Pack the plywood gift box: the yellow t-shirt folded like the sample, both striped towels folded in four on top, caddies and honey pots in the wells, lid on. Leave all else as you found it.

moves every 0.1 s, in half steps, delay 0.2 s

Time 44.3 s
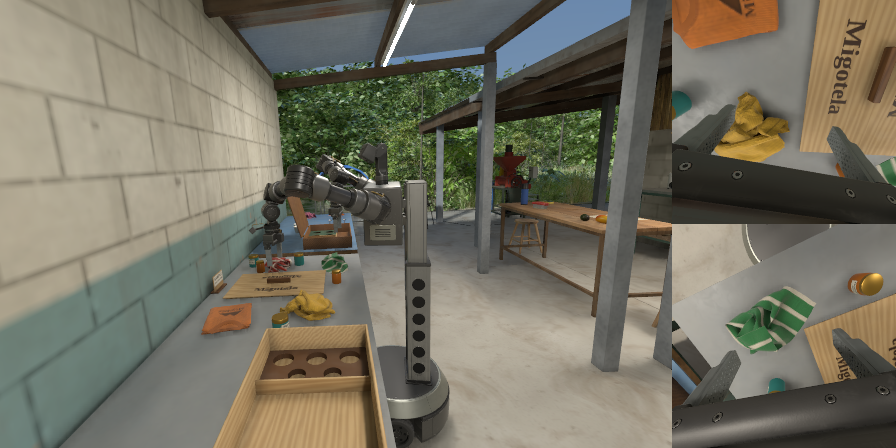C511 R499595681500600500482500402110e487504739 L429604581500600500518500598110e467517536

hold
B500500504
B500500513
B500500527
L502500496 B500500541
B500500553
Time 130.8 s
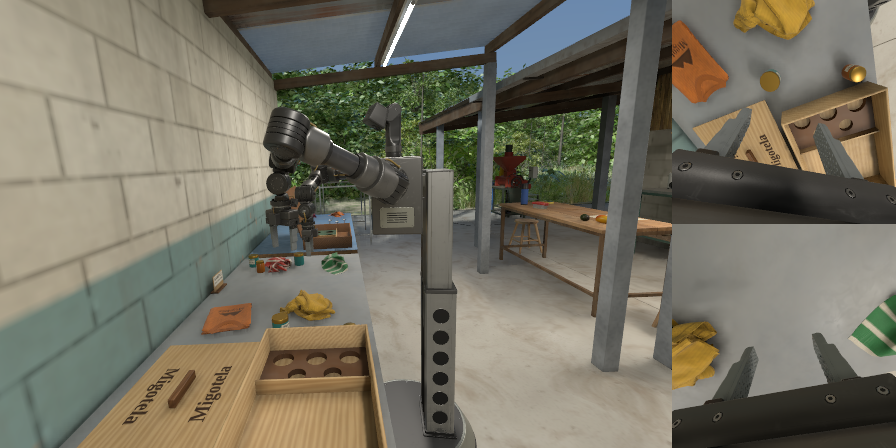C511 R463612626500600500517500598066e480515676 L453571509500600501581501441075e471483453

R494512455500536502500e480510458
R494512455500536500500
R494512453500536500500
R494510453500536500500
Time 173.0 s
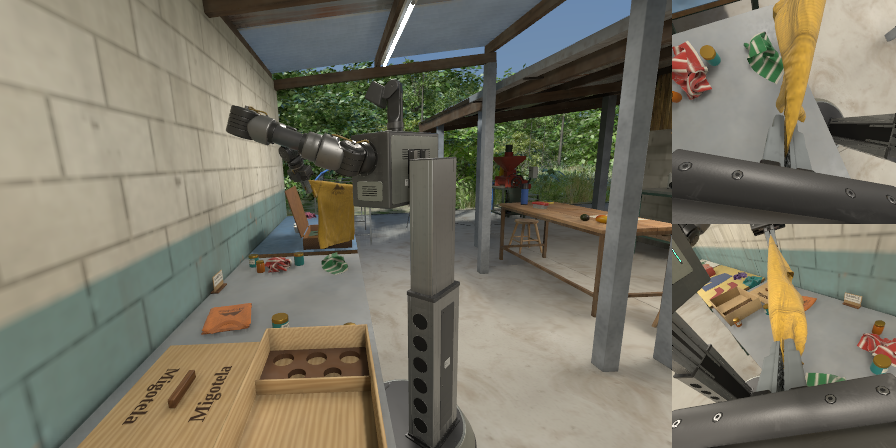C511 R531535703444534424419500559004e626488714 L469535619529587540580500441003e423465535

R446526481508506503500 L437526490503502506500
R428532477510506503500 L417532486503504508500
R418536474510508505500 L405538483503504510500
R418538474510508505500 L405536483503504512500
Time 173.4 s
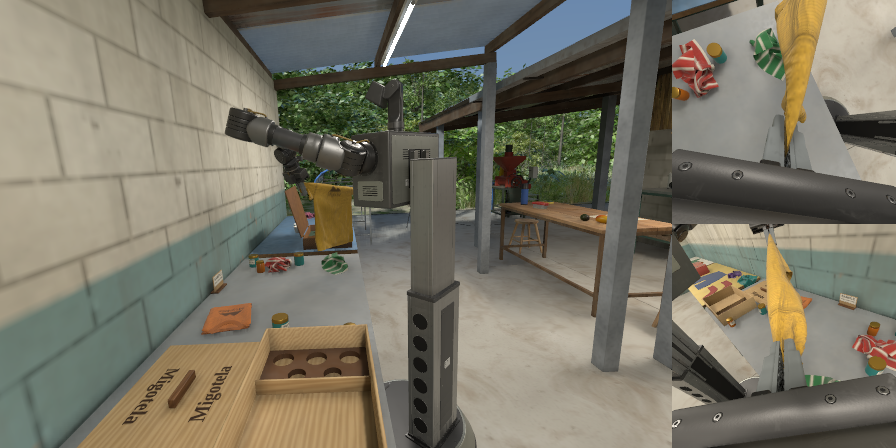C511 R522539700442536427421496561004e621491715 L459539618527587541580504440003e421469530

R420538474509510507500 L407538483503504512500e495520469
R422536475510510505500 L409536485503504512500
R422536475509510507500 L409534487503504512500
R422536475510510505500 L409536485503502512500
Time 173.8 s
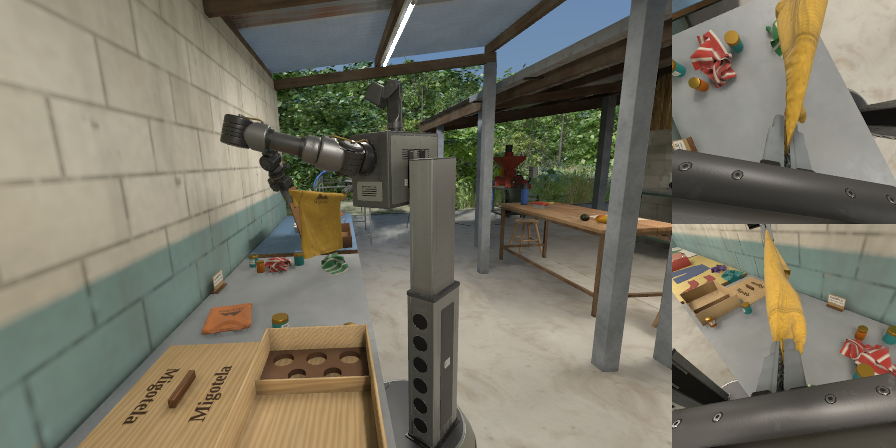C511 R506546695437538432425490565004e610495717 L440546615522588542577511437003e420473524

R420538474510510505500 L407536485503502510500
R418536474512508505500 L407536483503504510500
R420536474511508507500 L407534485503504512500
R422536475511510507500 L409536485503504512500e496516496
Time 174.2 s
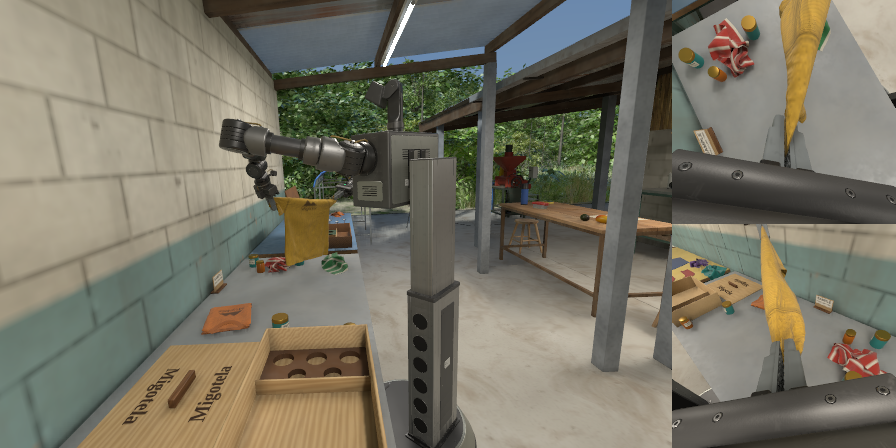C511 R491553690432540438429483568004e599499717 L422553612516589543575517436003e419478521

R422538475510510505500 L409536485503502512500e498512502
R422536477510510505500 L409534485503504512500
R420536474510508505500e429524483 L409534485503504512500
R420536474510510505500e429522481 L407534487505504511500
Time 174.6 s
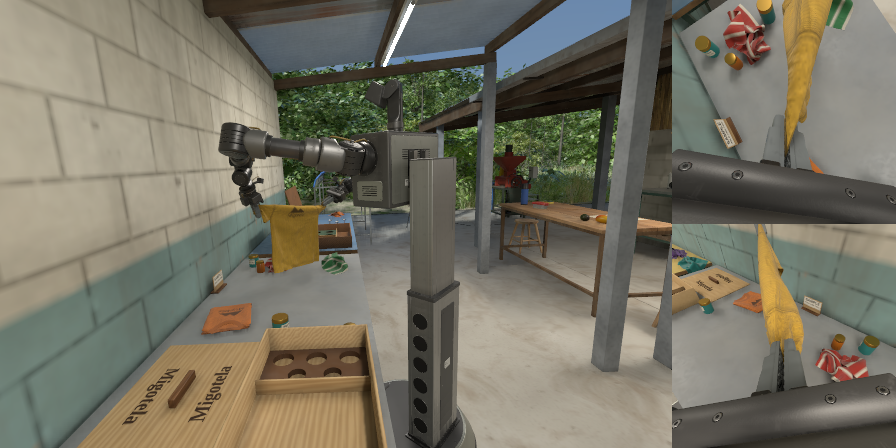C511 R476561685427541445433476570004e586505715 L404561609511589544571524434003e418481522

R420536474510510505500 L407536485505502511500
R424540475510510505500 L411538484503502512500
R434538472511508507500 L425536483503502512500
R455544470512510505500 L446544477503502512500e496534500
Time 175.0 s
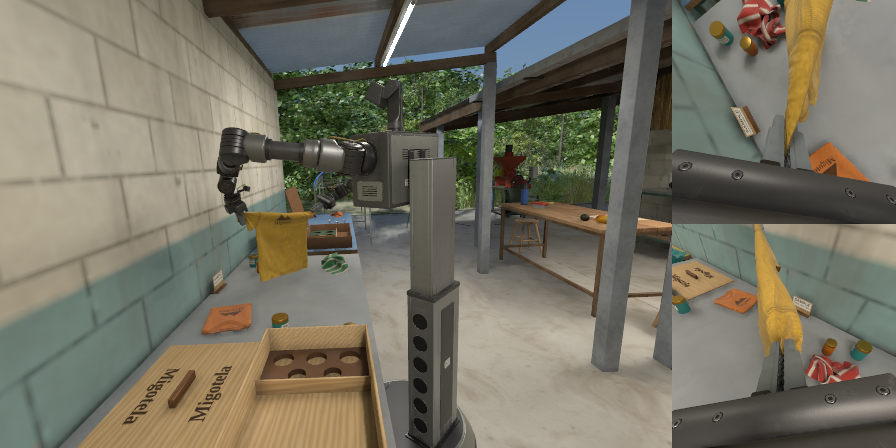C511 R460567680423541451438470573004e572510711 L387568606506589546568530433003e417486525

R491554463510510505500 L485552466501500512500e499538472
R522560456508510503500 L518558458501498512500
R543566452506510503500 L541562452501498510500
R549564452506512503500 L549564450501496510500
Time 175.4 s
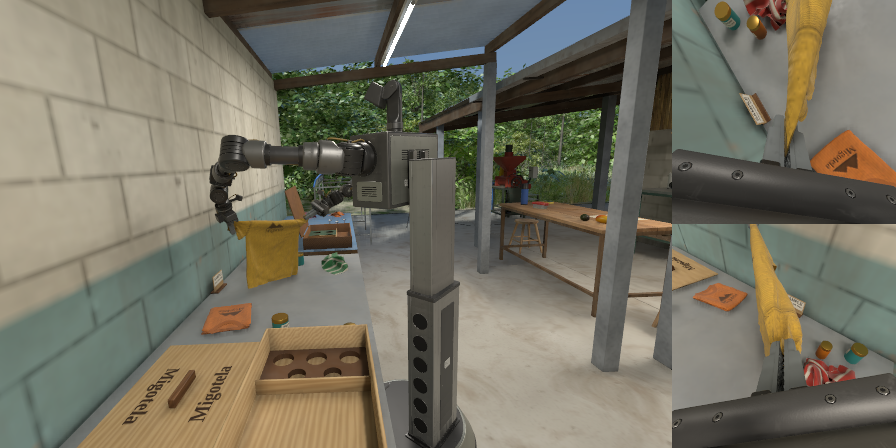C511 R456578673419542459443464574004e568517709 L381578601499589546565536433003e417492521

R551566451506512503500 L551566451499496510500
R549570450508510503500 L549568450499496510500
R547568452506508503500e519552488 L547566450501498508500
R547566450506508503500 L549566450501498508500e515540449
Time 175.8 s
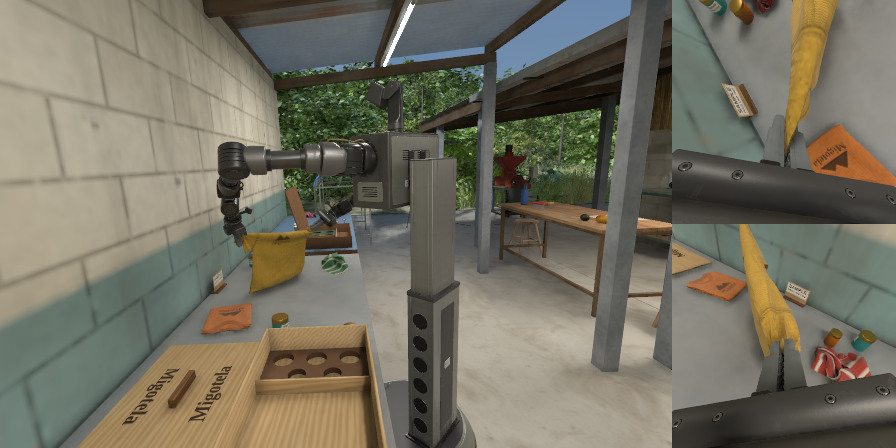C511 R465591664416542467450460577004e573527708 L390591591492588546564540435003e419499509

R549566448506510503500 L551566451501498508500
R551568449506510501500 L551568449501498508500
R549564450506510503500 L549564450503498508500
R549566448506508503500 L549566450501498508500
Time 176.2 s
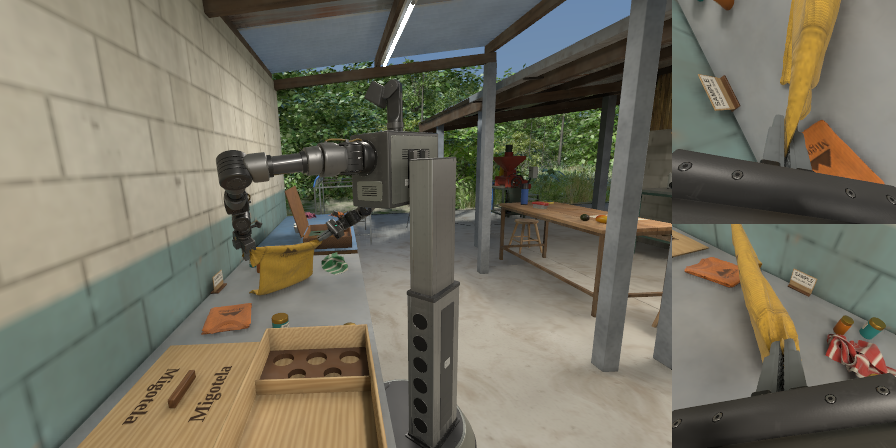C511 R475604654414543473455457578004e576539704 L400604582486588546563544436003e421506500

R549568448506508503500 L551566451501498508500
R549566450506508503500 L551566451501498508500
R549566450506510503500e520570456 L549566448503498508500e519540470
R549564448506510503500 L551564449503498506500
